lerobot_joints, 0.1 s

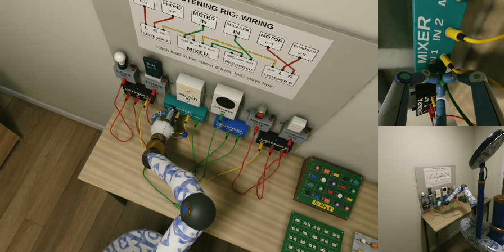R joints 25 48 57 117 29 -49 149, 669 176 111, 90 17 -39, -43 31 -85, 8, tips 0 -11 132, 11 6 133, -11 6 133. Torso joints 461. Base. Camera 199 -93 1282, 35 13 -93, 38 -92 1
{"j1.pos": 25.3, "j2.pos": 47.9, "j3.pos": 56.6, "j4.pos": 117.5, "j5.pos": 28.6, "j6.pos": -49.3, "j7.pos": 148.9, "grip.pos": 6, "thumb_x.pos": 0.0, "thumb_y.pos": -11.0, "thumb_z.pos": 132.2, "index_x.pos": 10.7, "index_y.pos": 6.0, "index_z.pos": 132.8, "middle_x.pos": -11.1, "middle_y.pos": 6.4, "middle_z.pos": 132.9, "t1.pos": 460.8, "forward.pos": 0.0, "left.pos": 0.0, "turn_left.pos": 0.0}

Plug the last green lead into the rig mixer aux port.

{"j1.pos": 23.7, "j2.pos": 49.5, "j3.pos": 56.1, "j4.pos": 117.5, "j5.pos": 27.4, "j6.pos": -54.1, "j7.pos": 150.3, "grip.pos": 0, "thumb_x.pos": 0.0, "thumb_y.pos": -11.1, "thumb_z.pos": 132.2, "index_x.pos": -4.1, "index_y.pos": 2.9, "index_z.pos": 124.0, "middle_x.pos": 3.2, "middle_y.pos": 5.0, "middle_z.pos": 124.8, "t1.pos": 460.8, "forward.pos": 0.0, "left.pos": 0.0, "turn_left.pos": 0.0}
